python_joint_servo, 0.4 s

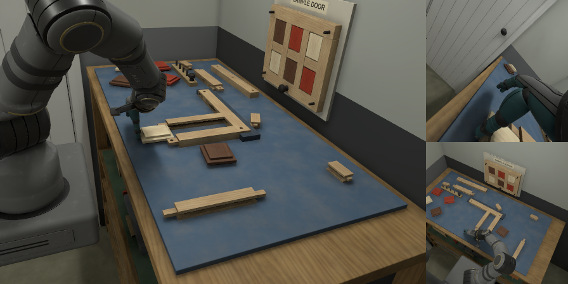R joints 59 38 79 138 30 24 -104, 310 216 38, -1 23 -97, 0 97 23, 81, tips 13 -10 103, 18 88 105, 4 89 105. Torso joints 524. Base. Camera 150 -642 482, 36 79 -49, 92 -39 6
arm.servo_j([1.036, 0.661, 1.375, 2.402, 0.520, 0.420, -1.817])
arm.gripper.move(0.081)
arm.move_thumb(0.013, -0.010, 0.103)
arm.move_index(0.018, 0.088, 0.105)
arm.move_middle(0.004, 0.089, 0.105)
torso.move(0.524)
base.move(0.000, 0.000, 0.000)

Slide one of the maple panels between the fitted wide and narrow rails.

arm.servo_j([0.739, 0.742, 1.094, 2.038, 0.406, 0.575, -1.736])
arm.move_thumb(0.012, -0.009, 0.103)
arm.move_index(0.018, 0.088, 0.104)
arm.move_middle(0.004, 0.088, 0.105)
